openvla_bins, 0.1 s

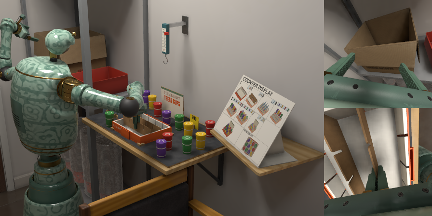R -137 99 2465, 0 93 36, -79 22 -57, 3. L -828 -472 2922, 45 9 89, 60 71 -37, 110. Base. Camera 1033, -1 -93 -36

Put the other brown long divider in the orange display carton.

128 130 129 128 128 128 0 128 128 128 128 128 128 255 128 128 128
